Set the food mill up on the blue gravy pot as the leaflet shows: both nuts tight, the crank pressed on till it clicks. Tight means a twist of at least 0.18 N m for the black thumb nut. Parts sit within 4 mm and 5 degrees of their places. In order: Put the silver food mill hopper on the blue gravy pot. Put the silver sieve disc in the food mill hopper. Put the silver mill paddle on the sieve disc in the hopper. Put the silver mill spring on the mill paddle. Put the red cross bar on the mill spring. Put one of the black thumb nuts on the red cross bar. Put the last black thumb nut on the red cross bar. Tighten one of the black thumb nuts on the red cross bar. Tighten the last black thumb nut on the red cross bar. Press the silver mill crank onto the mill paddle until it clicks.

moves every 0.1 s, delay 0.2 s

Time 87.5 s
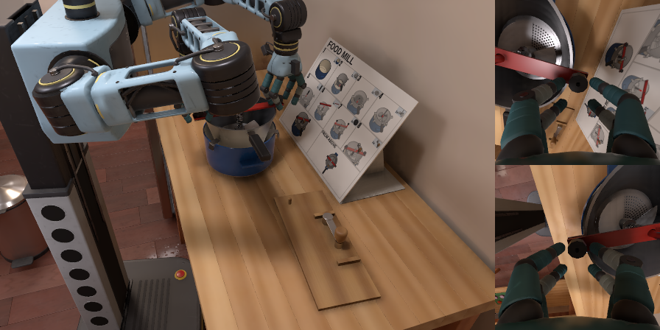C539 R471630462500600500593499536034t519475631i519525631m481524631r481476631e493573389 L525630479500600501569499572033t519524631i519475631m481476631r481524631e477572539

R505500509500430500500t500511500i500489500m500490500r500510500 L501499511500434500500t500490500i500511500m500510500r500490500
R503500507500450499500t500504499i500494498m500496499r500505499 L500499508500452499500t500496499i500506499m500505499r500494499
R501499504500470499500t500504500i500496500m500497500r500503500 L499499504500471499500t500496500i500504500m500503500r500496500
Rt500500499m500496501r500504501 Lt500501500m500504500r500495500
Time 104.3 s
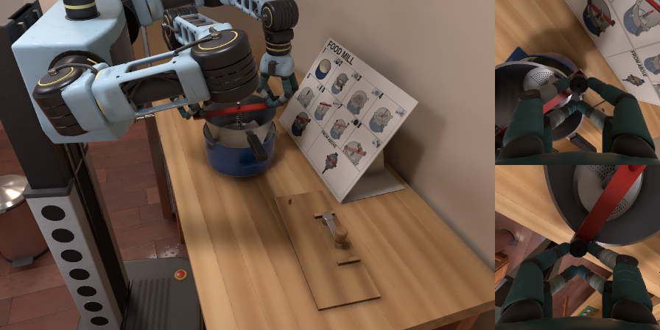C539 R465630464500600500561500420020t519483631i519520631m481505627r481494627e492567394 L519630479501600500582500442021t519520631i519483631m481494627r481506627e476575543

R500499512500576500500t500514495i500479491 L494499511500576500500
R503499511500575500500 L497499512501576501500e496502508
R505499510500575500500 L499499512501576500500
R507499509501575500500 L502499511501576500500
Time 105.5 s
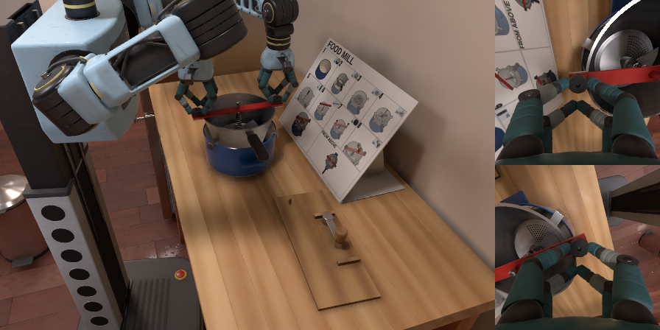C539 R471630471500600500404500528020t519484631i519520631m481505627r481494627e485551400 L522630487500600500400500501020t519519631i519482631m481494627r481506627e475579547

R504499495500538500500t500499500i500501500m500501500r500499500 L505499497500539500500t500501500i500499500m500499500r500501500
R501499497500520500500t500497500i500503500m500503500r500497500 L502499498500520500500t500503500i500497500m500497500r500503500
R500499499t500495500i500505500m500505500r500495500 L500499499500509500500t500504500i500495500m500495500r500505500
Rt500492500i500507500m500513502r500488502 Lt500506500i500494500m500488502r500512502
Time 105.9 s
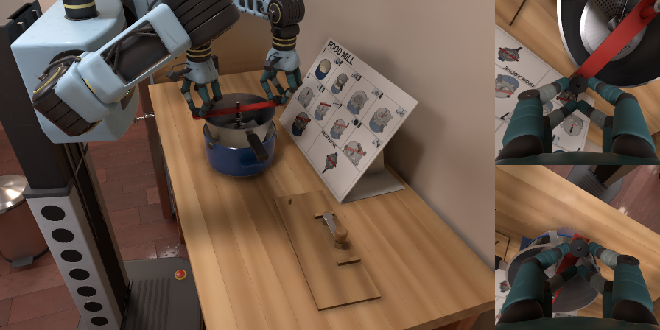C539 R473630470500600501436500577023t519483631i519522631m481507628r481492628e483548399 L524630487500600500419500559024t519521631i519481631m481493627r481507627e476580545

Rt500494500i500504500m500514503r500487503 Lt500503500i500496500m500487503r500513503
Rt500497500i500499500m500512503r500489503 Lt499500500m500489503r500512503
Rm500508502r500493502 Lm500493502r500508502
R497499500500488500500 L497499500500487499500m500496501e499496501
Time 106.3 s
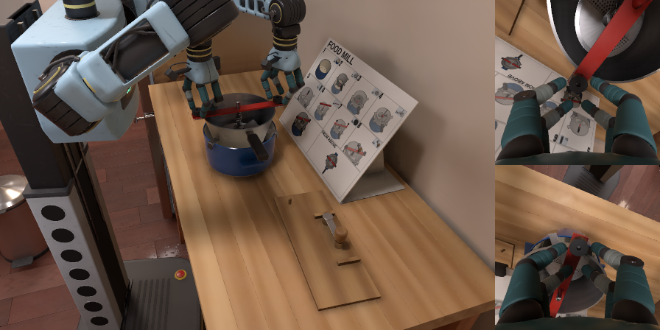C539 R473630470500600501440500580036t519475631i519528631m481518630r481481630e483547399 L525630486500600500422500563034t519526631i519476631m481482629r481518629e476580545

R495500503500466500500 L494499502500465499500m500497501
R492500505500445500500 L491499503500444500500
R489500505500432500500r500499500 L488500502500431500500
R488499503500427500500 L487500501500426500500
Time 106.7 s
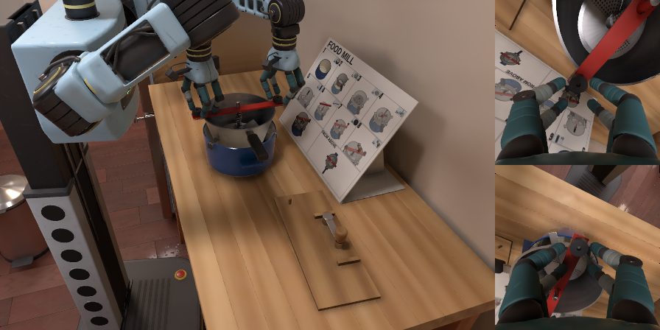C539 R473630470500600501426500567033t519475631i519525631m481524631r481477631e484550399 L524630487501600500411500545033t518525631i519476631m481477631r481523631e475579547

R487500501500425500500 L487500498500424500500
R487500499500425500500 L488499495500424500500e498494502
R487500496500425500500 L489499493500424500500
R488500494500425500500 L490499491500424500500
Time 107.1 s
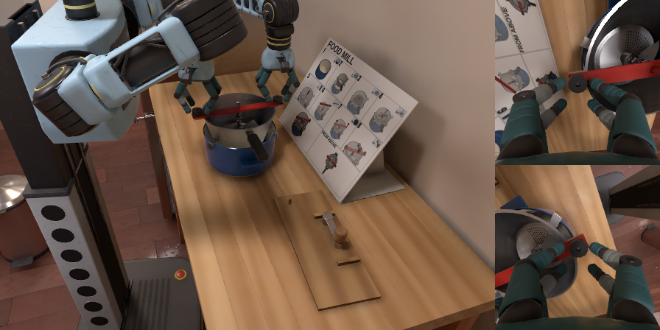C539 R469630471499600500400499493033t519475631i519525631m481524631r481476631e488556400 L520630487500600500406500467033t518525631i519476631m481476631r481524631e474578548

R489499492500425500500e506513495 L491500490500423500500
R491499491500425500500 L494499488500423500500
R494500489500425500500 L497499487500423499500
R496500488500425500500 L499499487500424499500
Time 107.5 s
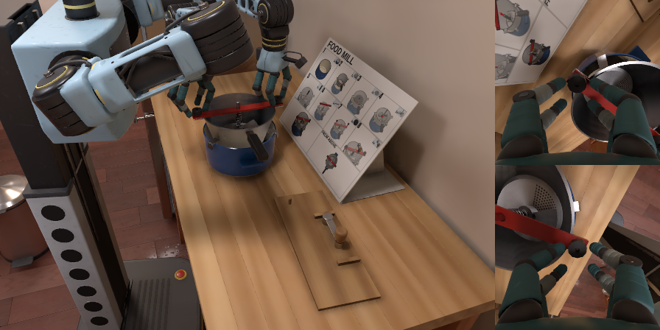C539 R466630470499600500438499421033t519475631i519525631m481524631r481476631e490561399 L517630485500600500463500407033t518525631i519476631m481476631r481524631e474576547

R498500487500426500500 L502500488500424499500
R501500488500426500500 L504500489500424500500
R503500489500425500500 L506500491500424500500e505494488
R505500490500425500500 L508499492500424500500
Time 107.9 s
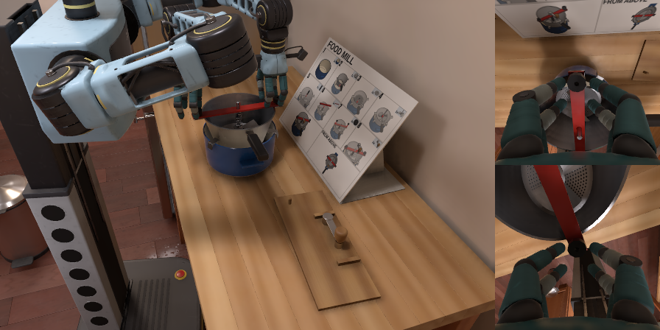C539 R465630466500600499516500401033t519475631i519525631m481524631r481476631e492566395 L518630481501600500545500411033t518525631i519476631m481476631r481524631e476575544

R506499491500425500500 L510499494500424499500
R509499493500425500500 L510499496500423499500
R510500496500425500500e502511491 L511499499500423499500
R510500498500425500500 L511499502499424499500
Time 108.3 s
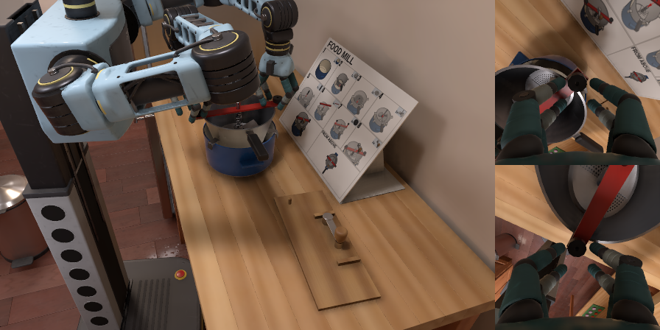C539 R467630463500600500584500446033t519475631i519525631m481524631r481476631e493571392 L520630478500600501597500474033t518525631i519476631m481476631r481524631e477573541

R511500501500425500500 L510499504499424499500
R510500503500425500500 L508499507500424500500
R509500505500425500500 L507499509500424500500e499493499
R508500507500425500500 L505499510500424500500
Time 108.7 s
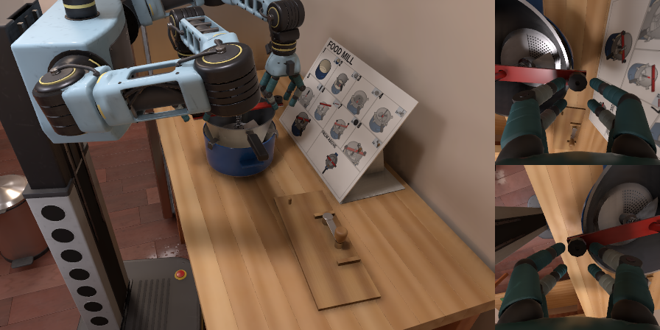C539 R470630463500600500597500526033t519475631i519525631m481524631r481476631e493574390 L524630479501600500583499555033t518525631i519476631m481476631r481524631e477572540

R506499509500425500500 L503500511500424499500
R504500509500435500500t500511500i500489500m500495500r500510500 L501499510500434500500t500489500i500510500m500505500r500490500
R502500507500452500500 L499500508500451500500
R501500504500471500500t500505500i500494500m500495500r500505500 L499499504500471500500t500495500i500505500m500505500r500496500
